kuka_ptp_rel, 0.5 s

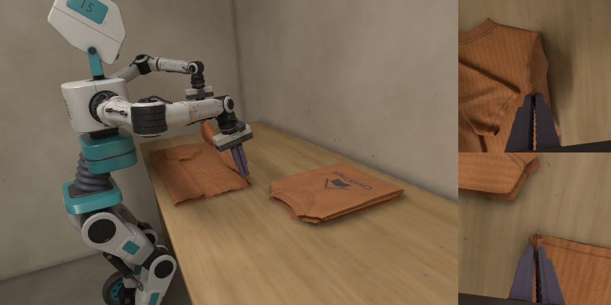R joints 111 86 -116 113 -98 75 -52, 419 -443 854, 21 -4 -98, -96 17 -21, 5. L joints 114 14 -112 77 -64 81 -44, 513 57 950, 0 0 -100, 98 -18 0, 5. Torso joints 306. Base. Camera -112 -1317 1284, 45 83 -32, 85 -51 -10

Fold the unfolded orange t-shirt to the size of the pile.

R: PTP_REL {A1 -0.60, A2 5.97, A3 0.11, A4 7.04, A5 -5.95, A6 -2.50, A7 2.46}
R: GRIP(6.9)
L: PTP_REL {A1 3.65, A2 6.95, A3 -0.73, A4 18.59, A5 -4.26, A6 -6.42, A7 11.12}
L: GRIP(6.4)
